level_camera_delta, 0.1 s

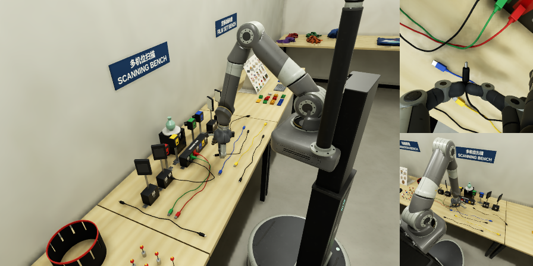R 50 879 1169, -12 99 -3, -9 2 100, 0, tips 0 -14 158, 30 117 164, 0 9 160, -30 114 166. Base. Camera 956, -4 52 85, 100 8 0

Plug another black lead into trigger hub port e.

R483506528499527501500t500502500i500500500m500496498r500505495 B500500500
